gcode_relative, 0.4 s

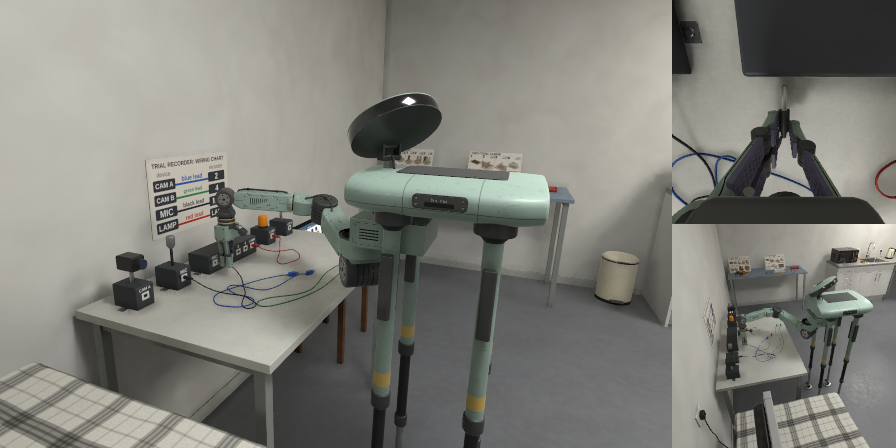R 796 -116 54, 0 0 -100, 0 -100 0, 13. Base. Camera -160 1100 598, 38 -89 -25, -92 -40 2

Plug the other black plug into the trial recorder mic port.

G91 G1 X19.6 Y-0.2 Z-0.4 A0.0 B0.0 C0.0 S7.1
